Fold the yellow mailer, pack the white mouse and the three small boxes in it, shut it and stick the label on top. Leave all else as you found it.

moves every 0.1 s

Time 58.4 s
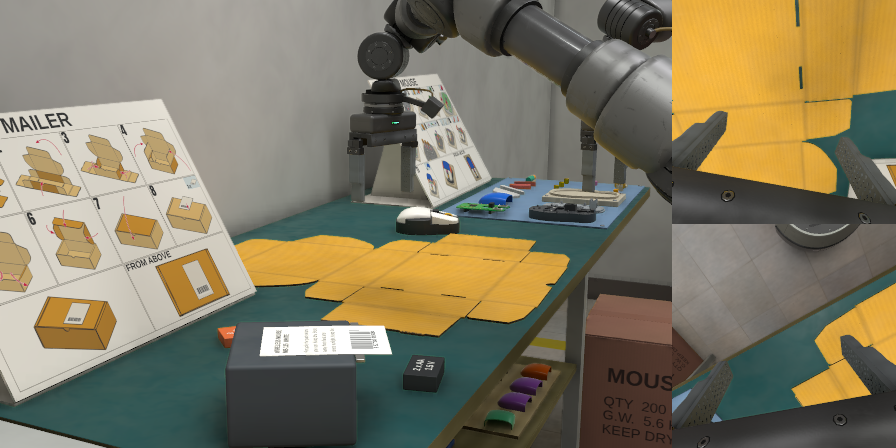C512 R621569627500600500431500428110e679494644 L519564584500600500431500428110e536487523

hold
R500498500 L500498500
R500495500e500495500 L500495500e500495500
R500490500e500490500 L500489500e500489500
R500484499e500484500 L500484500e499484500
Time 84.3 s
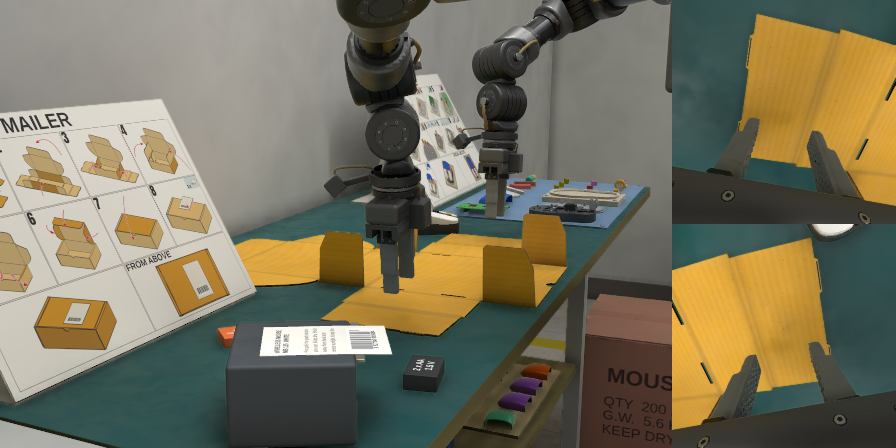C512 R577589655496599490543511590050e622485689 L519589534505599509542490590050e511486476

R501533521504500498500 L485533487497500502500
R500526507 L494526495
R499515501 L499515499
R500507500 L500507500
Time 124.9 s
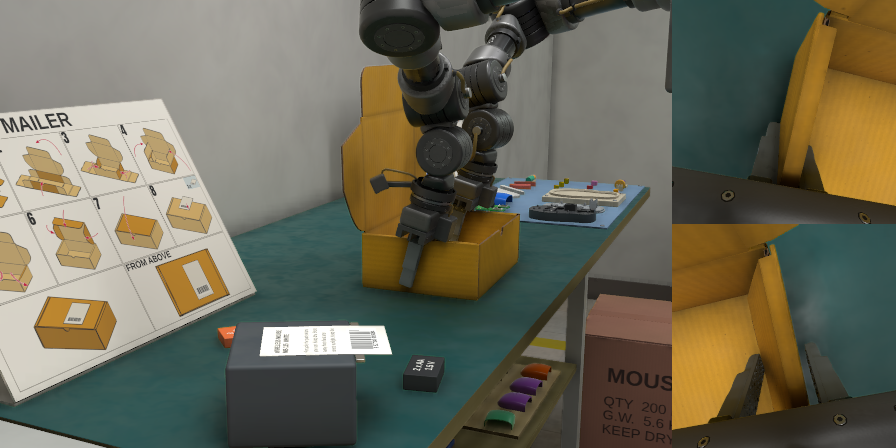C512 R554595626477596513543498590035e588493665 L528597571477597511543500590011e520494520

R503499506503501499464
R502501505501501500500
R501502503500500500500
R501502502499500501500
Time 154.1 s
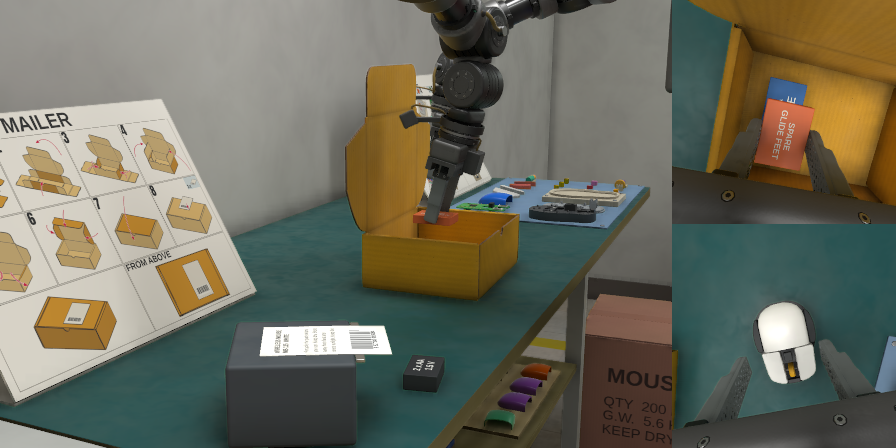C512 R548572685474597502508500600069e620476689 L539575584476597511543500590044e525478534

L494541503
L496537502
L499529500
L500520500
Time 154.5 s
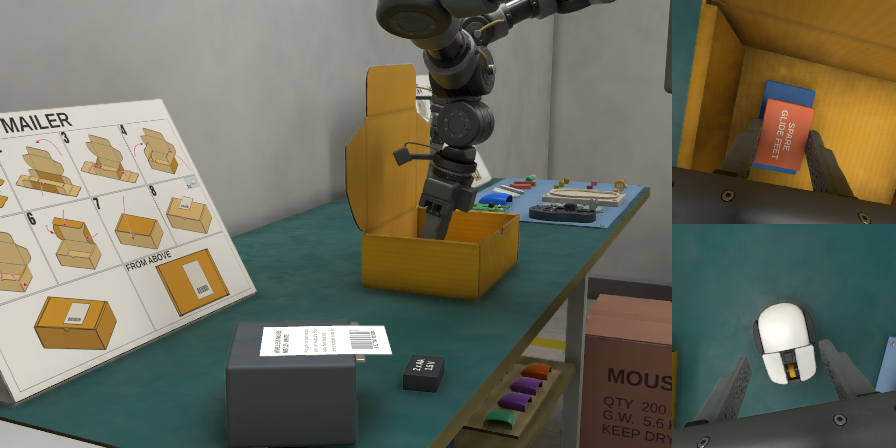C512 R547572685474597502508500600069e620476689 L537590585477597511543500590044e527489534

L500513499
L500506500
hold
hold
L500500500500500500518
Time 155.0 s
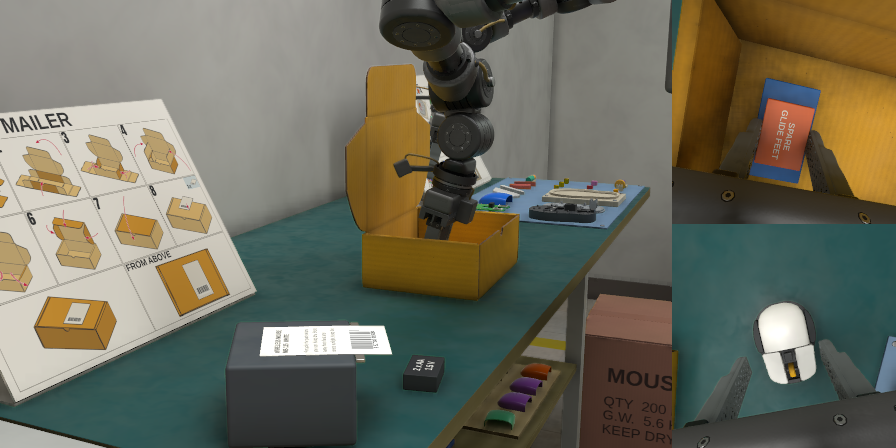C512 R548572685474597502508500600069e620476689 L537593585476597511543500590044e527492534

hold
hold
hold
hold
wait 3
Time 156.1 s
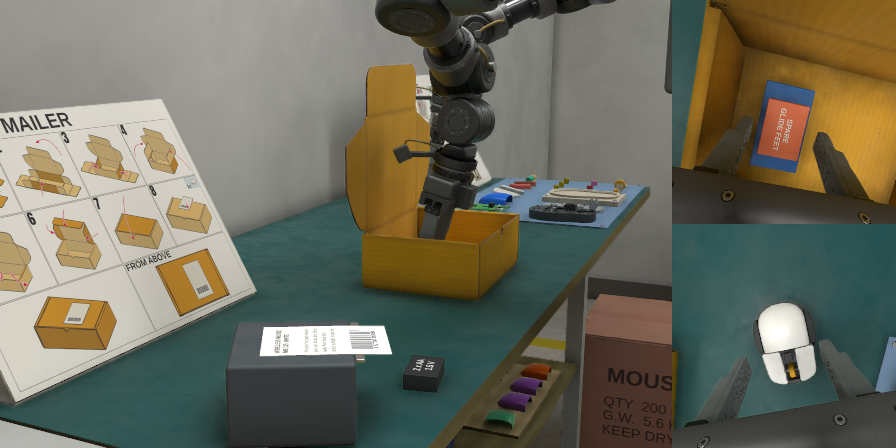C512 R547572685474597502508500600069e620476689 L537588585476597511543500590062e526488534

L507446495
L508453485
L505467473
L499483455500499500500e486474474
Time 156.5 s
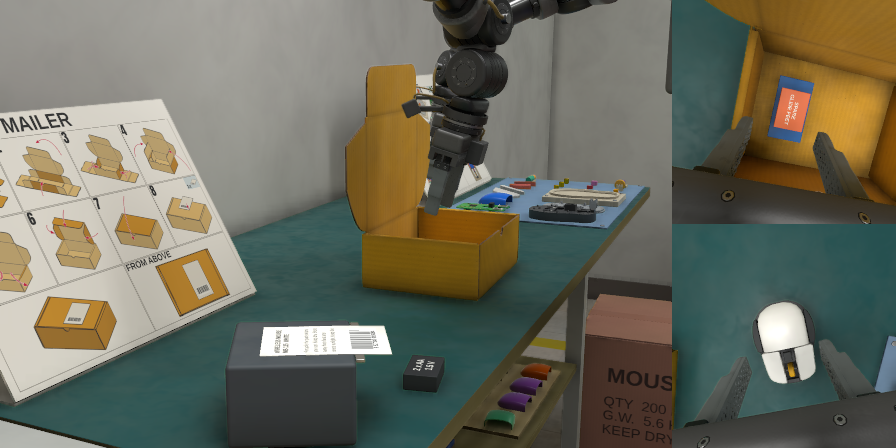C512 R548572685474597502508500600069e620476689 L540569578476596511543500590062e523474531

L493494440500498499500e482478464
L490499432500497499500e479484453
L489500430
L489502429499498500500
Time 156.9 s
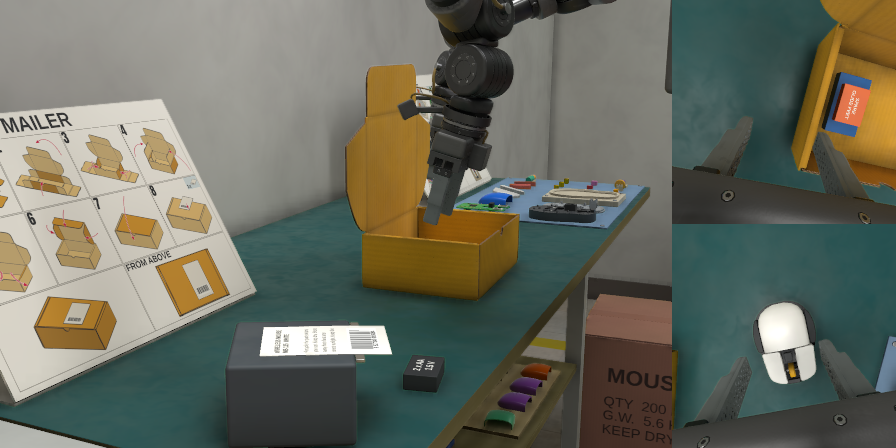C512 R548572685475597502508500600069e620476689 L537568555476597511540499592062e516467513

L489502430499497500500
L489505430499497500500e486513430
L489508431500496500500e491514424
L488510431500496500500
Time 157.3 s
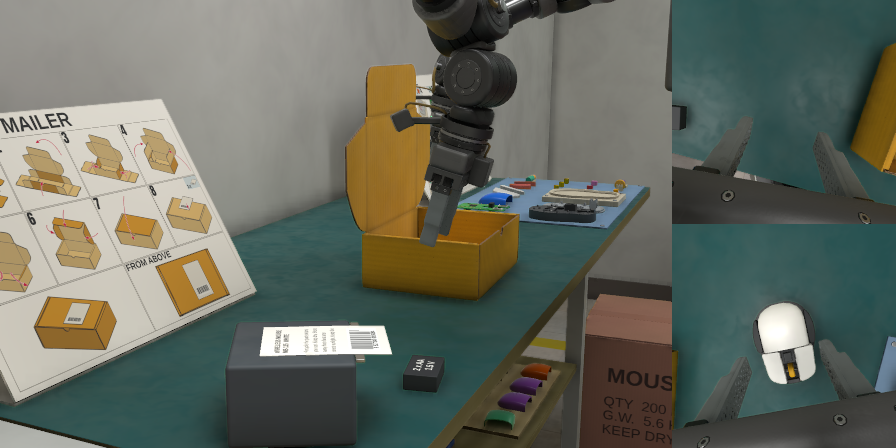C512 R548572685474597502508500600069e619475689 L532570524476597510536500593062e510471486

L488512432500496500500
L488512431499496500500
L489513433500496500500
L489512436500496500500
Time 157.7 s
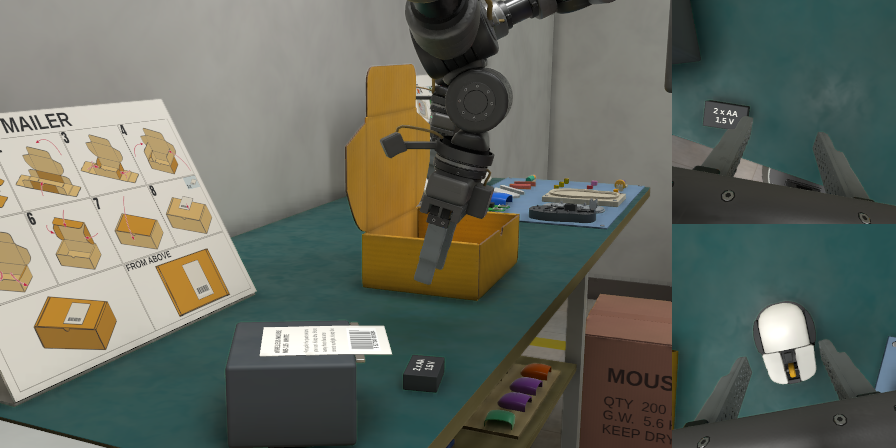C512 R547572685474597502508500600069e620476689 L527574501475597508531500595062e516477449

L490511441500496500500
L492508454500497500500
L495505469500498500500
L497502486
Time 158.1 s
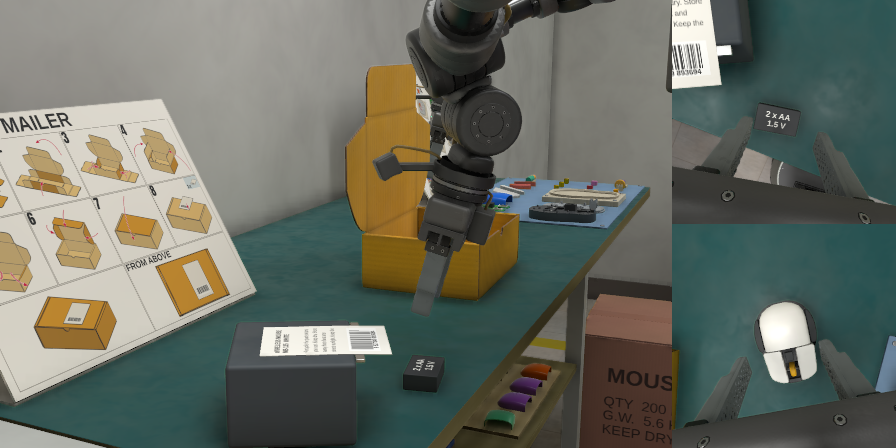C512 R548571685474597502508500600069e620476689 L524578480475597507527499596062e531480423

hold
hold
hold
hold
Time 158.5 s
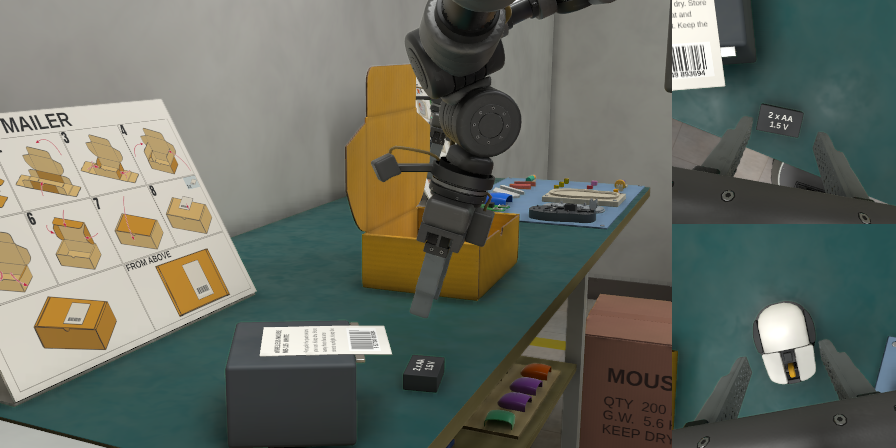C512 R547572685474597502508500600069e620476689 L524578480475597507527500596062e533480421

L500515499500499500515
L500530500
L500540500
L499540500e502527504
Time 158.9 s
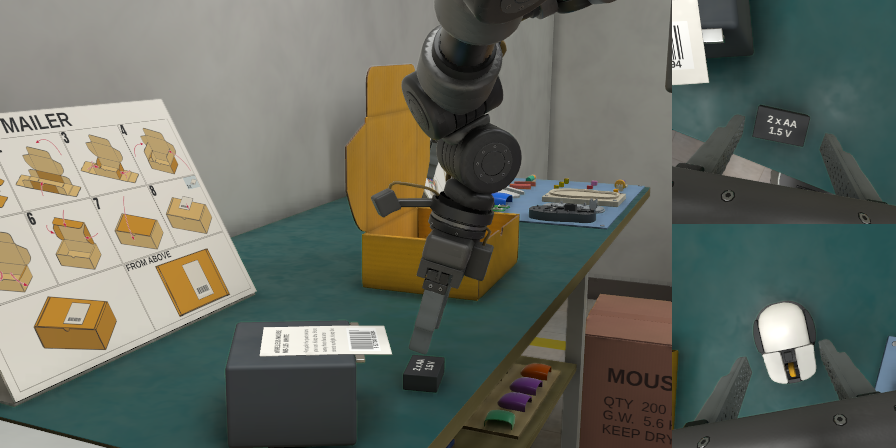C512 R548572685474597502508500600069e620476689 L524590480475597507526500597077e532486423

L500534499e503523501
L501526499e503519503
L501513500
hold
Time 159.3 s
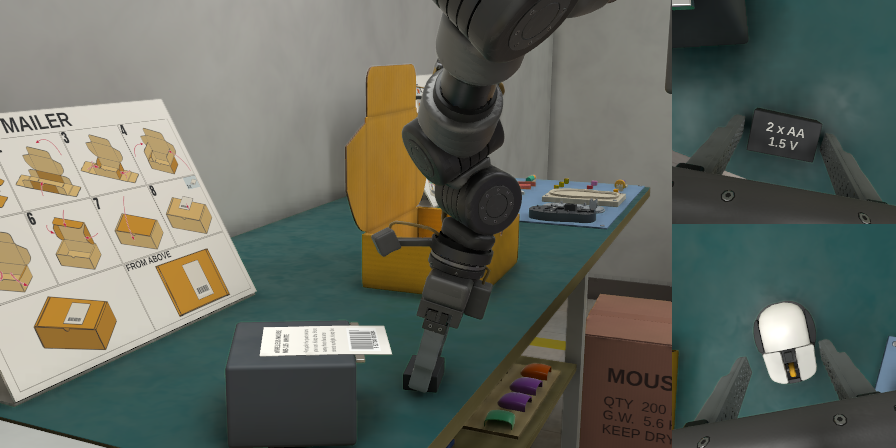C512 R548572685474597502508500600069e620476689 L524599480475597507526500597077e532493424

hold
L500500501
hold
L500500500500500500497
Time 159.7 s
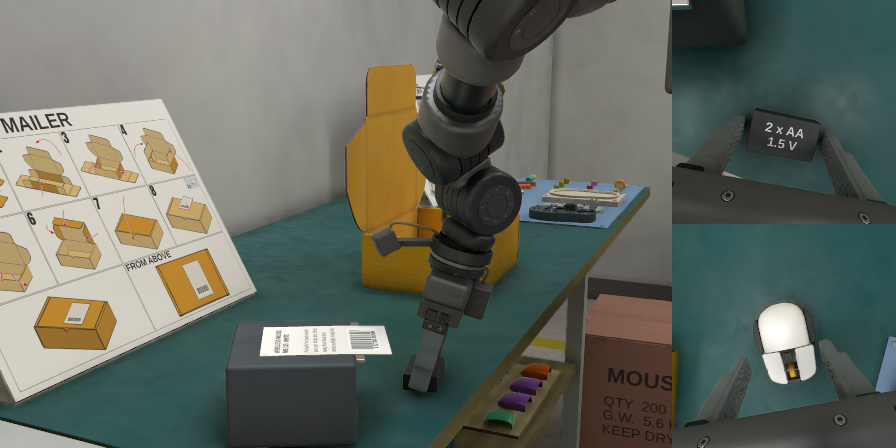C512 R547572685474597502508500600069e620476689 L524599480475597507526500597077e532493424

hold
L500500500500500500497
L500500500
L500500500500500500497
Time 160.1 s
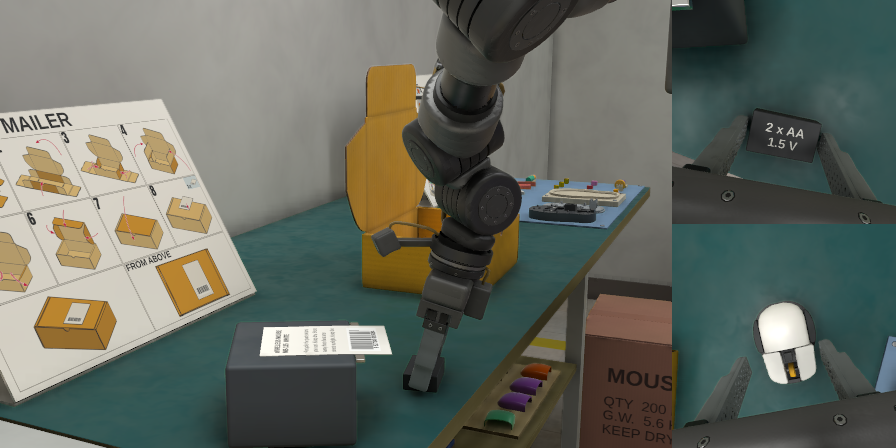C512 R548572685474597502508500600069e620476689 L524599480475597507526500596069e532493424

hold
L500500500500500500497
hold
L500500500500500500497
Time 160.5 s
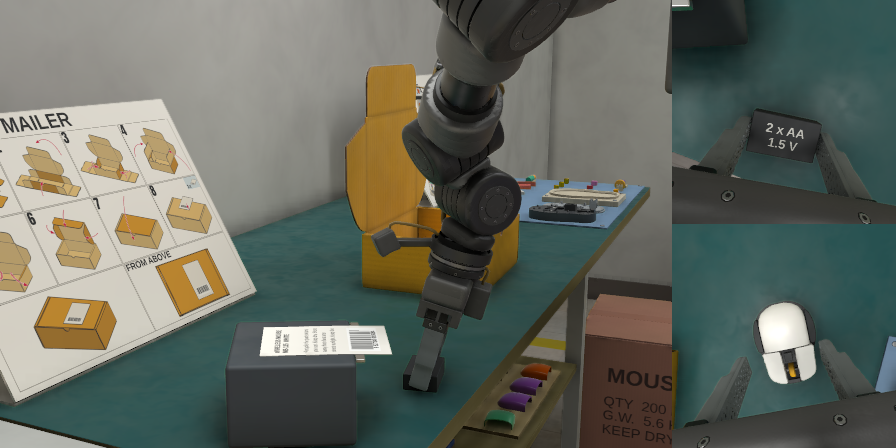C512 R548572685474597502508500600069e620476689 L524599480475597507526500597063e532493424

hold
L500500500500500500497
hold
L500494500
L500484500
L500468500
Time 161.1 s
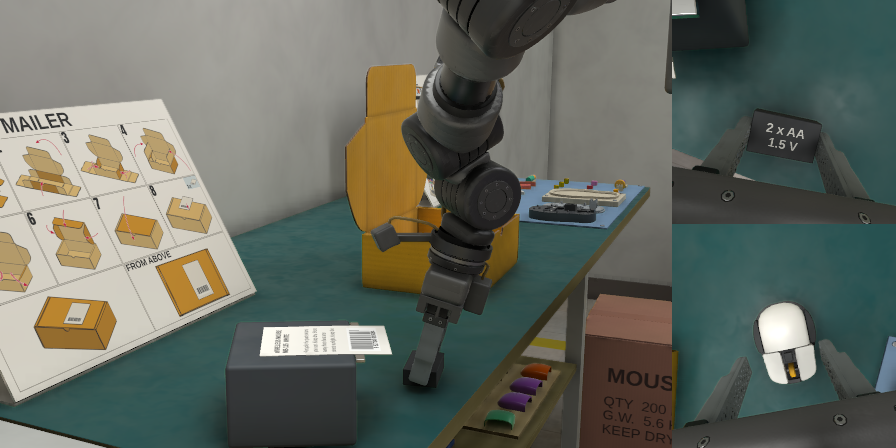C512 R547572685474597502508500600069e620476689 L524596480475597507526500597063e533492423

L501453501
L502448508
L504454520499501500500
L507466537499502500500e464481547
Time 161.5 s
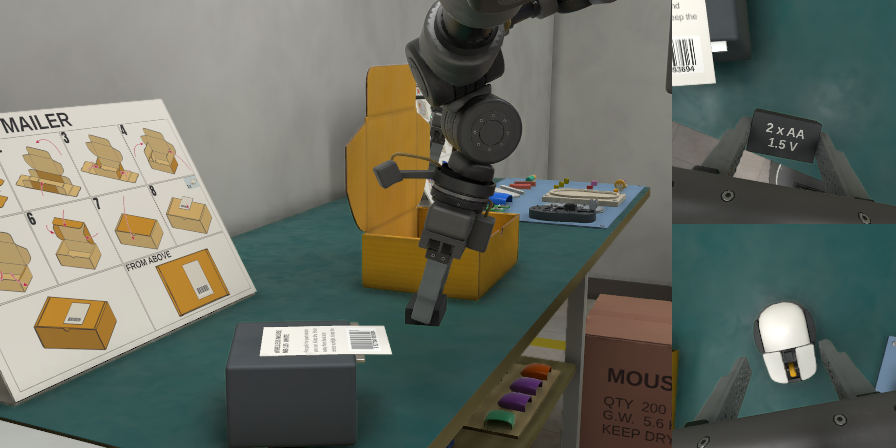C512 R548571685474597502508500600069e620476689 L525578483475597507527499596063e531483424

L509480554499504500500e453486573
L511490564499504500500e453491592
L513493569500505500500e463494598
L513493569500504500500e473492597
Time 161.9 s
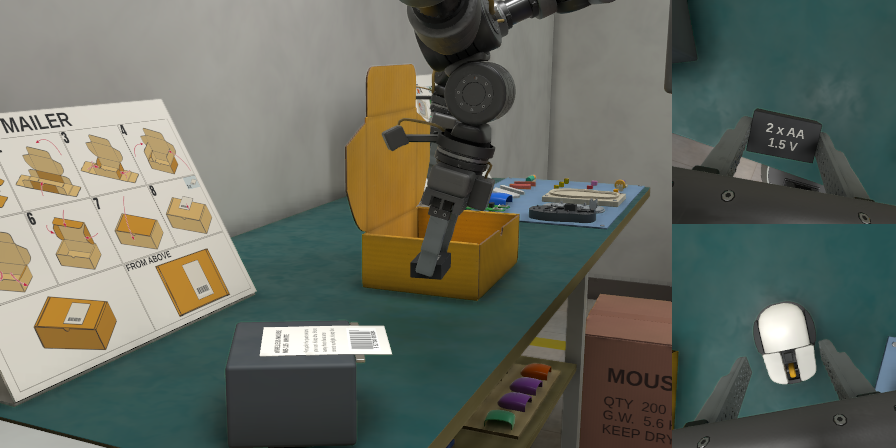C512 R547572685475597502508500600069e620476689 L529572507475597508532500595063e514479456

L514494567500504500500e485483598
L513495567500504500500e495481593
L512496566500504500500e503487581
L511497568500504500500e509493572
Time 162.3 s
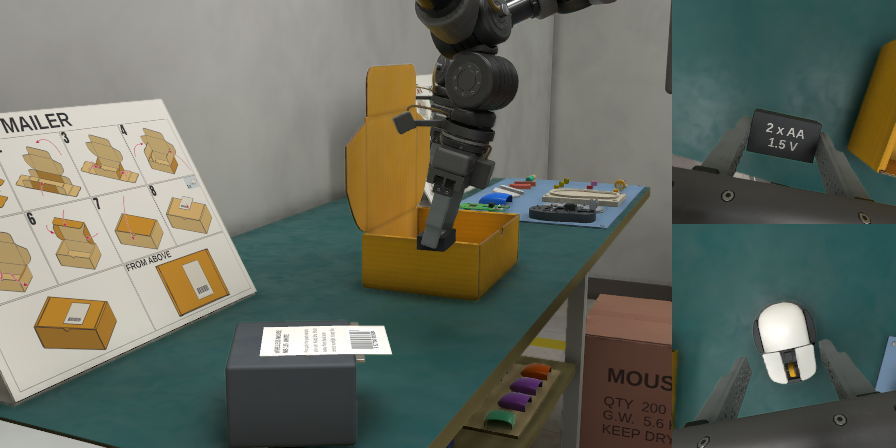C512 R548572685474597502508500600069e620476689 L533570530476597509536500593063e511473492

L510499568500503500500e513499563
L509500567500503500500e515503558
L509501567e518505554
L508501565501502500500e519504549
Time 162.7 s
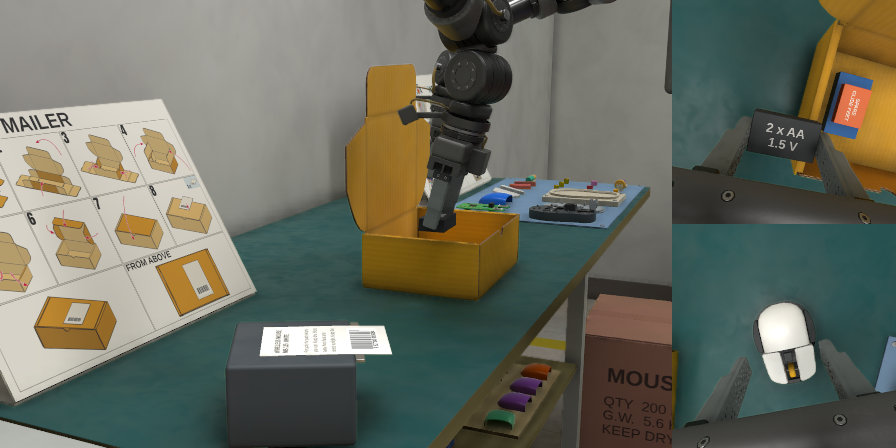C512 R547571685474597502508500600069e620475689 L537570560476597509540501591063e517473517

L508503562501502500500e521505544
L506502552501502500500e518504537
L504501538
L502501522
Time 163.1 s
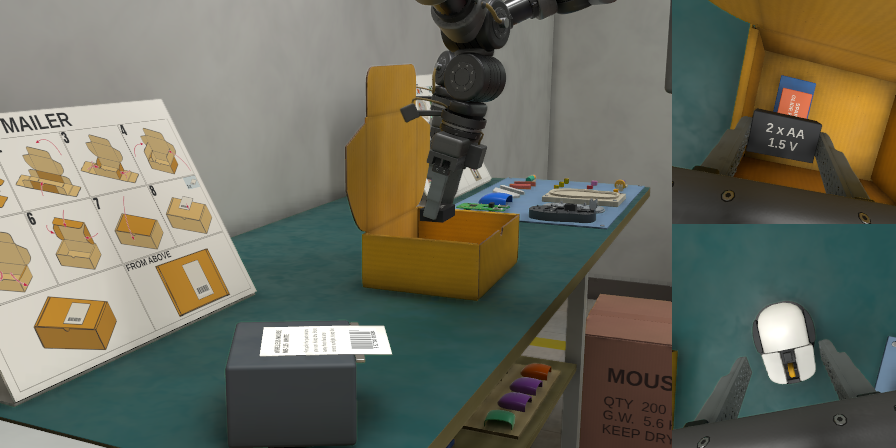C512 R548572686474597502508500600069e620476689 L540571582477597510542501591063e524475532

hold
hold
hold
hold
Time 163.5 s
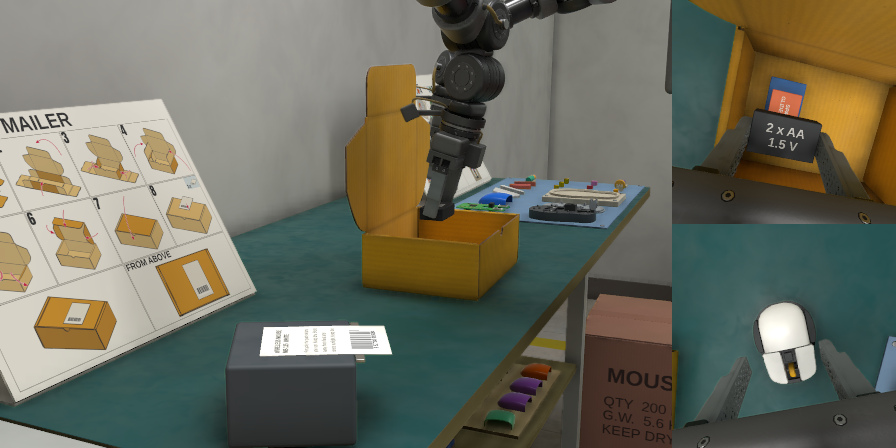C512 R547572685474597502508500600069e620476689 L540571584477597511542500591063e525475533

L496515502
L493530504
L493540503
L495538502
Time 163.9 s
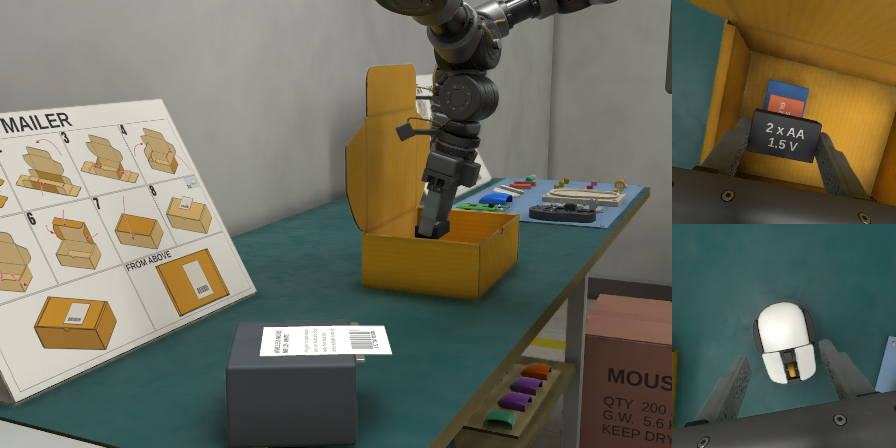C512 R548572685474597502508500600069e620476689 L538581585477597511542500591063e525483534

L498530500
L500519500
L501508500
hold
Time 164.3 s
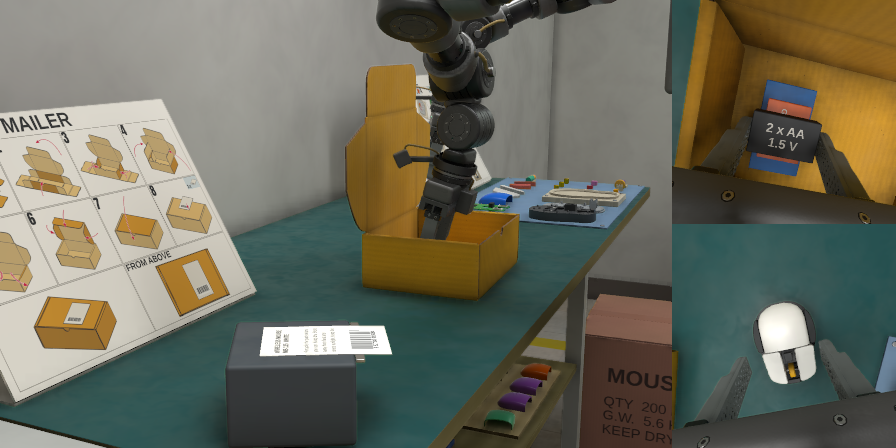C512 R548572685474597502508500600069e620476689 L537590585476597511542500591063e527490534

hold
hold
R499507500500501500538 L500501500500500500518
R498515500
R498523500500502500500
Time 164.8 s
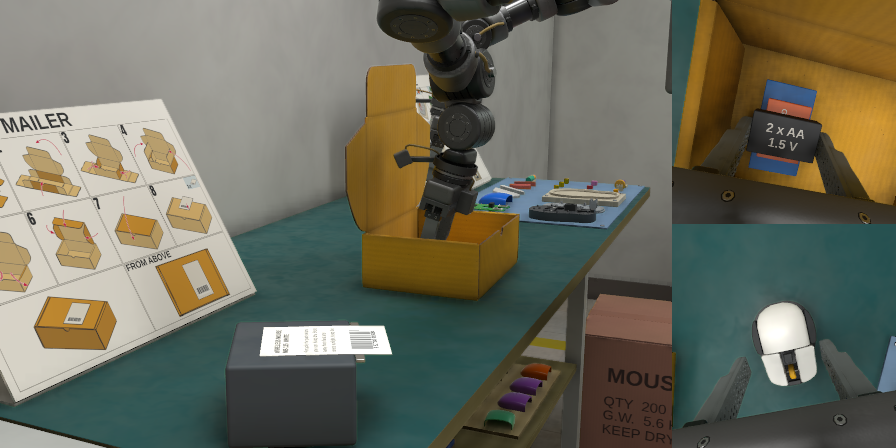C512 R547573685474597502508500600070e619477689 L537590585476597511543500591063e527490534

R496525500500503500500 L500498500
R497526500 L499484499
R497524500500502501500 L500469499e496475499
R500520500 L503459498e496466500
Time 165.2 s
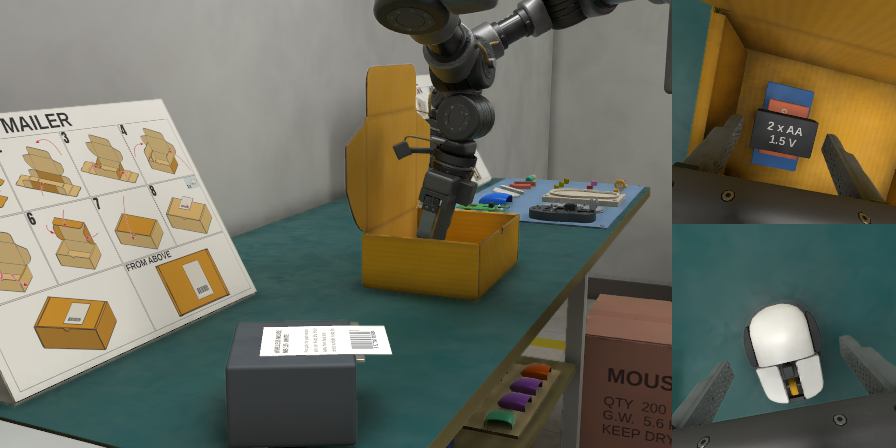C512 R546585686475597503512500599107e616484687 L537584585476597511542500591081e526485534

R500518499 L506458497
R501518500 L508464495500499498500
R500516500 L506470493502497496500
R500517500 L503467485506490489500
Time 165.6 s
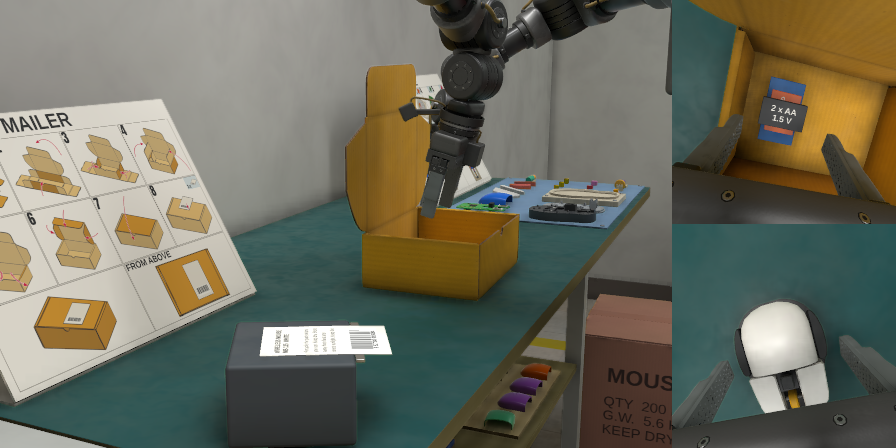C512 R546592686474597503512500599107e615489686 L540569583478597512541498591081e524474532

R499516499 L499459477510483481500
R499513499 L495452471513478475500
R500510498 L493451468514476472500
L492450469515474471500
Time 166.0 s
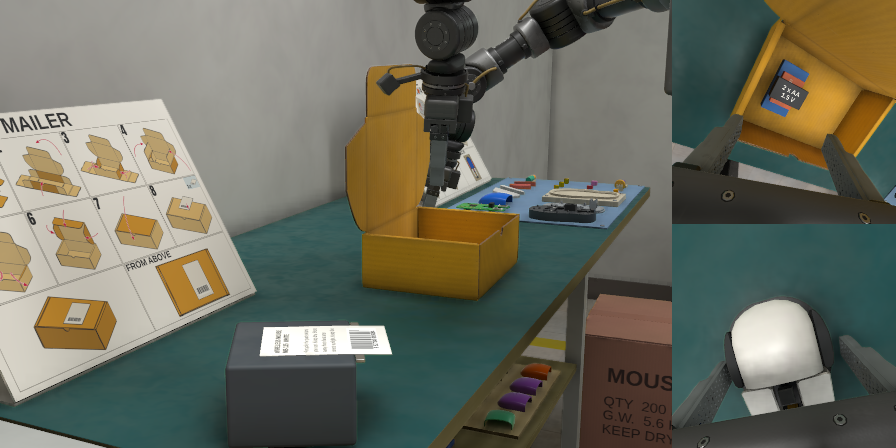C512 R546597685474597503512500599107e613493684 L539552573502597525511475596081e513469503

L492449471516474471500e491500403
L492448472516474471500
L490447473515474470500
L484449480513472469500
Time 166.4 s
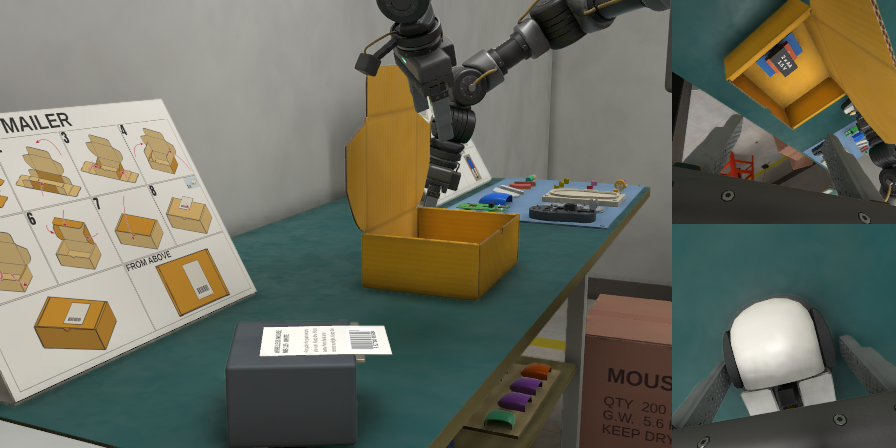C512 R546598685474597503512500599107e613493684 L536534563523586547471460587081e512469466

L476455492510471470500
L466466511504472472500
L460478528499475475500
L458488540494478478500e491497535
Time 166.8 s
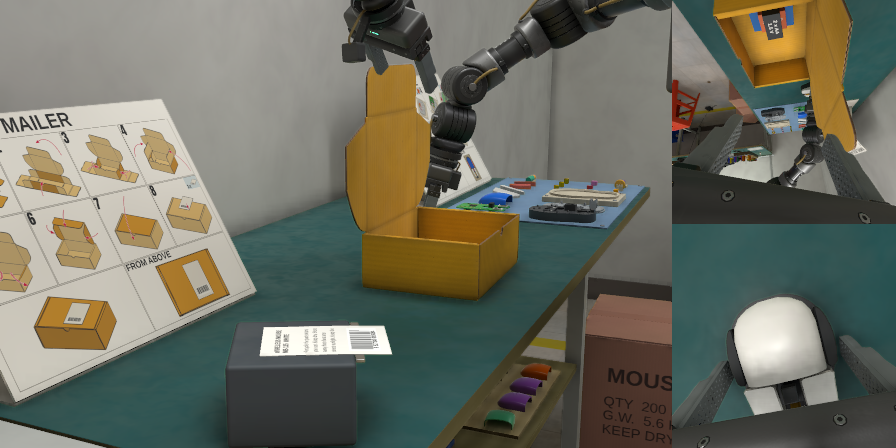C512 R546597685474596503512500599107e613493684 L523517563531568567424476560081e514472456

L461494541493481481500e491495541
L470496532494486487500
L480498521496491491500
L490499509498495496500
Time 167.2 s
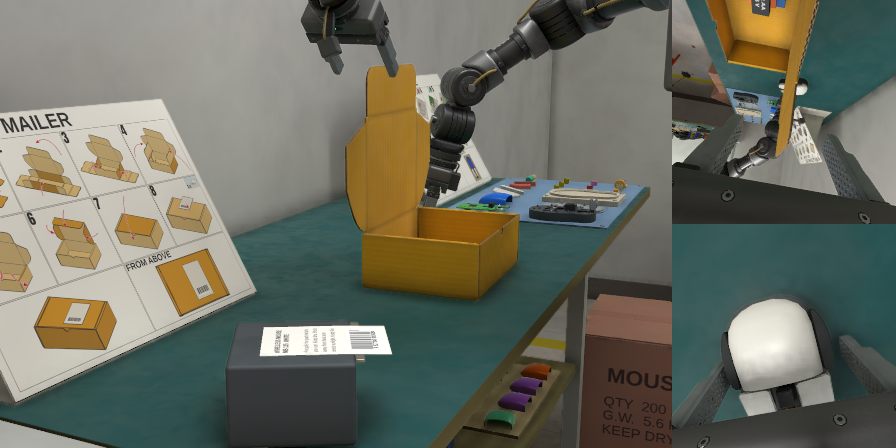C512 R546598686474597503512500599107e613492684 L511515577532567567411498545081e511471470

hold
hold
hold
hold
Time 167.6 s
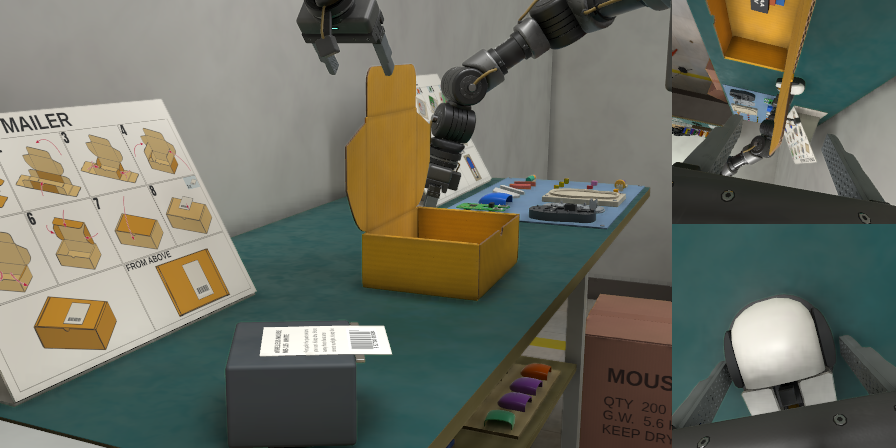C512 R546598685474597503512500599107e613492684 L510515577531567568410499543081e511471471

R500500500500500500495
hold
hold
R500500500500500500495
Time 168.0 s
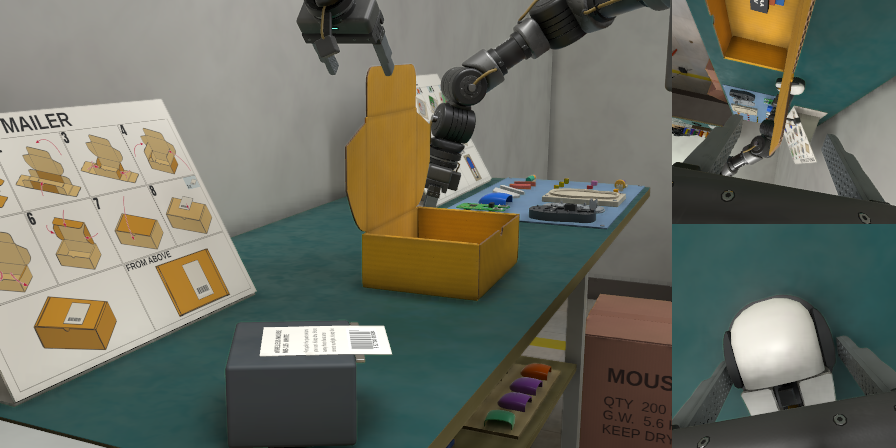C512 R546598685474597503512500599102e613492684 L510515578531567568410499543081e511471471

hold
R500500500500500500495
hold
R500500500500500500495 L500500500
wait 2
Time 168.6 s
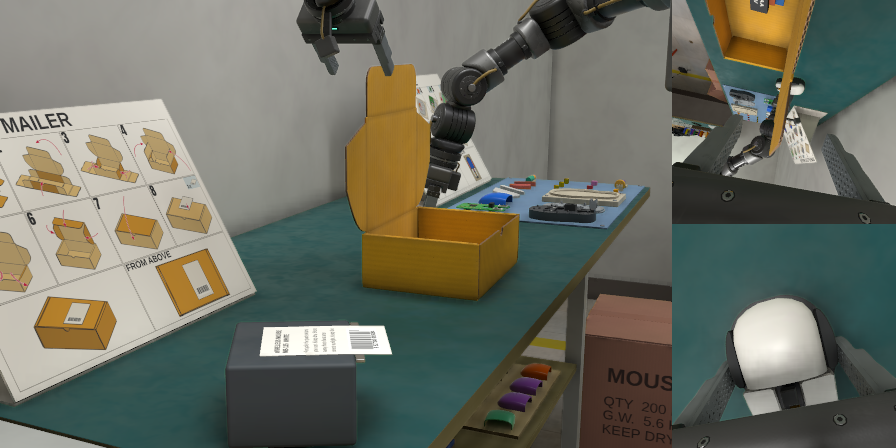C512 R546598685474597503512500599096e613493684 L510515578531567568410499543081e511471471

R500494500
R500483500
R500466500
R502450498
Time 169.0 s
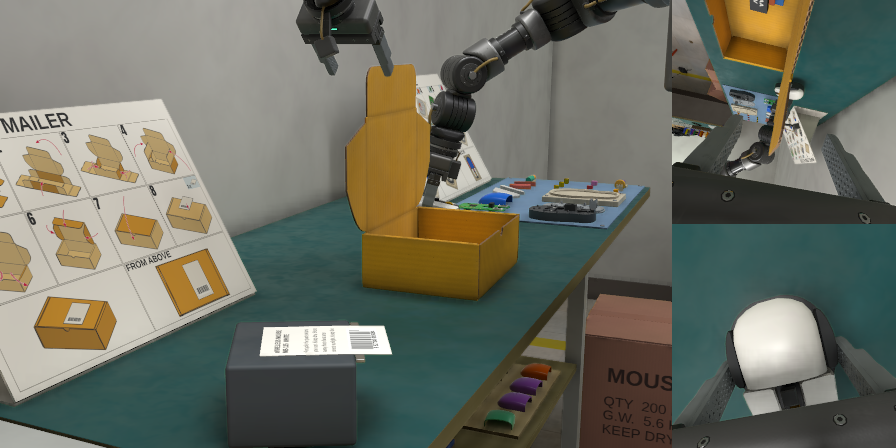C512 R546589686474596503512500599096e615489685 L510515578531567568410499543081e511471471

R509445493500501500500e516464512
R520454485500504499500
R535469475500506499500
R547483466499508500500
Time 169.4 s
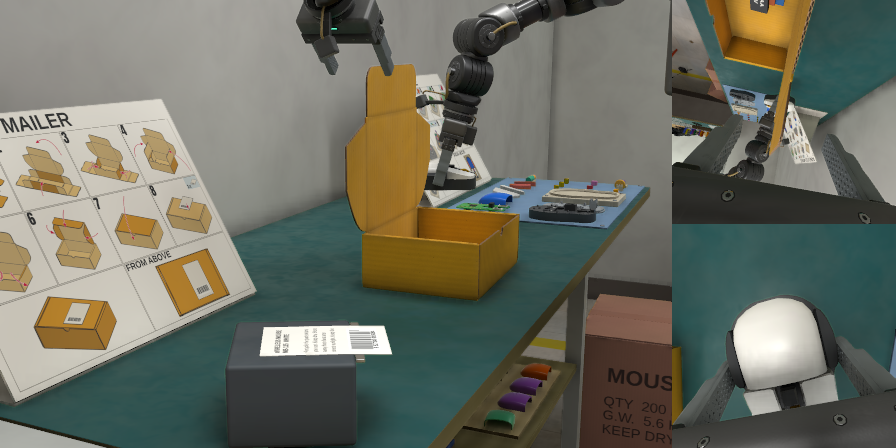C512 R555573679474597505518499598096e623477690 L510515577531567568410499543081e511471471

R552492458499510500500
R549496450499511499500e513498505
R533497442500510499500e486499495
R513498435500508499500e458498486
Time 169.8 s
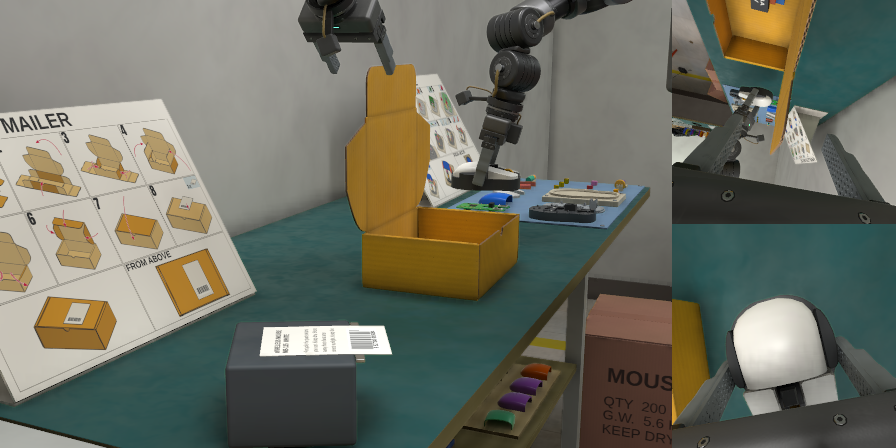C512 R572571659475596508532500595096e629476692 L510515578531567567410499543081e511471471

R492499431500506499500e435501473
R476500433500505499500e424501463
R468500435500504500500e423499453
R466500436499504500500
